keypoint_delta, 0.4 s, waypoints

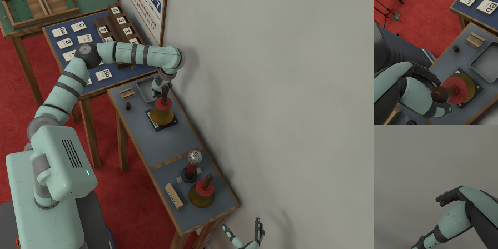R 284 1045 306, -15 31 94, 98 -6 17, 81, tips 13 -10 103, 18 89 104, 3 90 105. L 63 1209 870, 41 89 21, 79 -46 41, 36, tips 13 -15 105, 18 -64 105, 3 -62 105. Base. Camera 1416, 11 85 51, 99 -12 0

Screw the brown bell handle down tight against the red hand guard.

R500500500 L543500470383497589454501529t500501500i500500500m500498500 B500500500
